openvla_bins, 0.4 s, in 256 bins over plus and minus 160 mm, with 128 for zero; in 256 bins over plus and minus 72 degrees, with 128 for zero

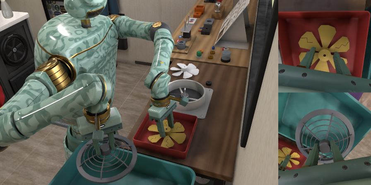R -99 161 749, 7 81 58, -93 27 -26, 31. L 104 138 965, 20 85 48, -60 50 -63, 50. Base. Camera 714, -7 -81 -58

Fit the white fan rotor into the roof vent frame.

128 128 128 128 128 128 0 127 99 112 128 128 128 115 128 128 128
